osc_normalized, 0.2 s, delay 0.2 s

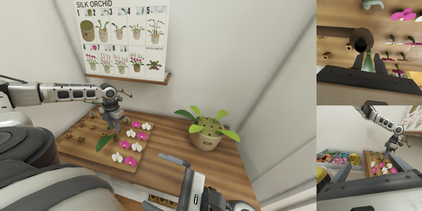R 202 125 180, -24 97 2, 89 21 42, 110. L 286 454 94, -14 -3 -99, 19 -98 0, 30. Base. Head 35 36. Camera 111 51 519, 66 47 -59, 58 -82 0

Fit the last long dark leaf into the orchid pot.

[0.000, 0.000, 0.000, 0.000, 0.000, 0.000, -1.00, -0.015, -0.004, -0.101, 0.010, -0.002, 0.000, 0.45, 0.000, 0.000, 0.000, 0.000, 0.000]
